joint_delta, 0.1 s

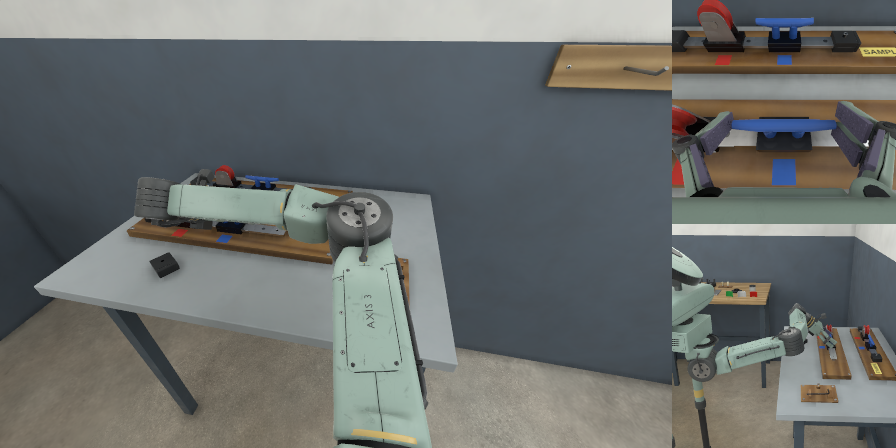R joints -15 102 -91 88 -129 90 92, 700 522 66, 77 15 -62, 19 -98 -1, 117. Torso joints 582. Base. Camera 237 33 468, 75 31 -58, 38 -93 0

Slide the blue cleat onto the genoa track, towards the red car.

R500500500500500500500503 B500500500
